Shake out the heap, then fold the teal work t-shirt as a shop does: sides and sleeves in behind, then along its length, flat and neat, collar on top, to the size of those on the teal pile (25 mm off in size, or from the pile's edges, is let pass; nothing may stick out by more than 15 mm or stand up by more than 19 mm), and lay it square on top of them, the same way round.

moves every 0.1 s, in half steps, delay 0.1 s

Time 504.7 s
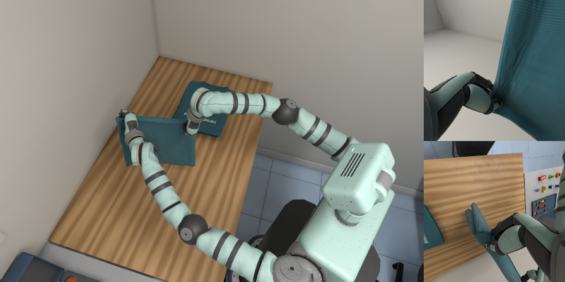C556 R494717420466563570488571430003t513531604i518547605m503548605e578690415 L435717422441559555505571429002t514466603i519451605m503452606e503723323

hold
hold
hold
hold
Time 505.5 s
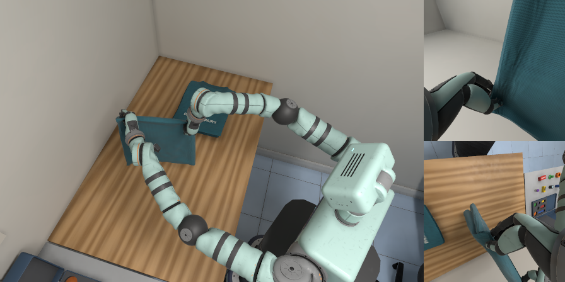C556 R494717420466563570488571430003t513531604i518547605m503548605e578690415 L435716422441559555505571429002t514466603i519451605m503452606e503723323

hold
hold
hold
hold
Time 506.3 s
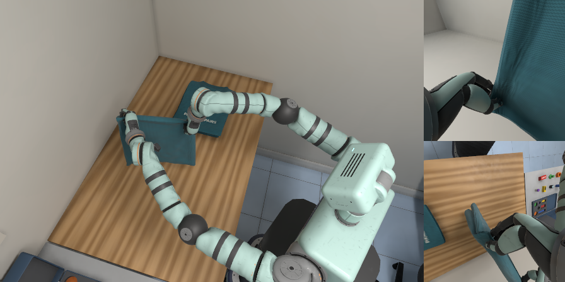C556 R494716422466563570488571431003t513531604i518547605m503548605e580690421 L436716424441559556505571430002t514466603i519451605m503452606e504723329

B517468490
B521461488
B524456486
B527451484
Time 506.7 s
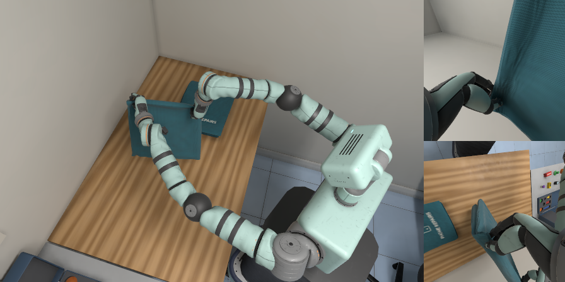C556 R501717445469563571485571431003t513531604i518547605m503548605e587690441 L443716449443559557502571429002t514466603i519451605m503452606e508723352

B529447483
B530444482
L508496500500500500500 B531441481
B532440480
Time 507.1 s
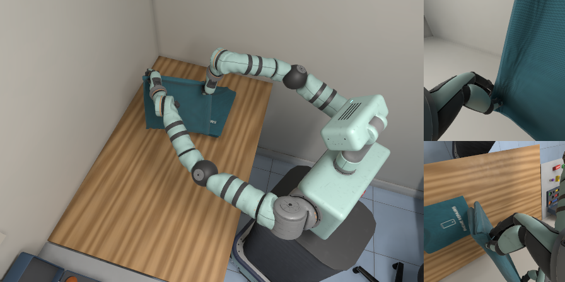C556 R511717473472563572482571431003t513531604i518547605m503548605e595690462 L453717480446559560499571429002t514466603i519451605m503452606e513723376

B533440480
B532440481
B531441482
B530445482
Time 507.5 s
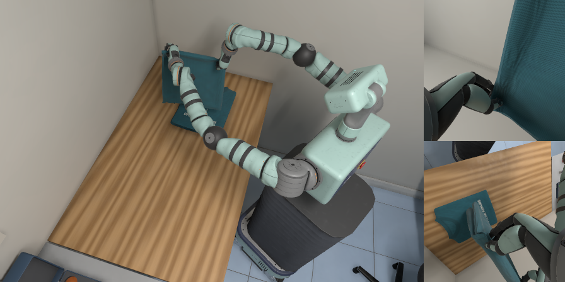C556 R526717510476563574478571433003t513531604i518547605m503548605e609690493 L469717520450559563495571429002t514466603i519451605m503452606e522723412

B528449483
B525453485
B523457487
B520464488
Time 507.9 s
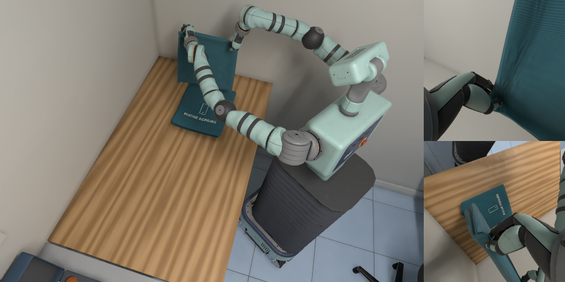C556 R543717543480563575474570434003t513531604i518547605m503548605e626690524 L486717557453559566491570430002t514466603i519451605m503452606e533723449

B516471490
B512477493
B508485495
B504493497
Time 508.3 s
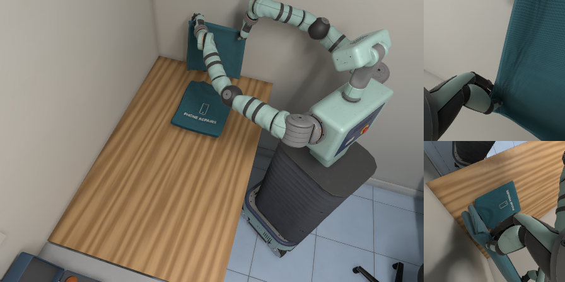C556 R551717559483563575472570434003t513531604i518547605m503548605e633690535 L495717574455559567489570430002t514466603i519451605m503452606e538723462

hold
hold
hold
hold
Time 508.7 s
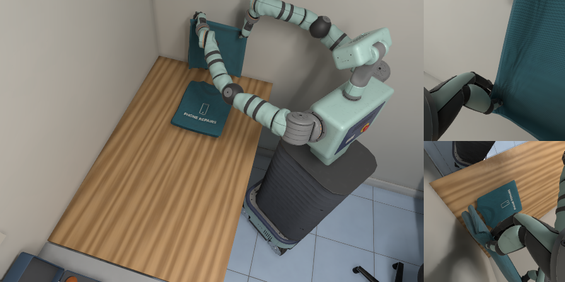C556 R552716559483563576472571435003t513531604i518547605m503548605e633690536 L495716575456559567489571430002t514466603i519451605m503452606e539723463

hold
hold
hold
hold
